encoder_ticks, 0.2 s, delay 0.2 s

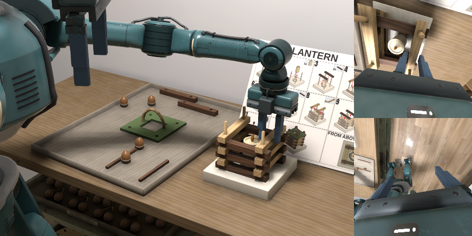R joints 158 55 -114 102 -45 115 -130, 312 -279 507, 0 0 -100, 0 -100 0, 110. L joints 76 24 -72 51 72 -92 87, 613 230 130, -1 1 -100, 89 -46 -1, 29. Torso joints 443. Base. Camera 500 -1050 799, -8 89 -44, 100 8 -1
3850,2672,755,3211,1535,3357,563,110,2917,2322,1230,2630,2872,1000,3040,29,443,0,0,2048

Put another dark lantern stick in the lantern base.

3850,2671,756,3211,1536,3356,564,110,2957,2383,1257,2712,2891,925,3004,0,443,0,0,2048
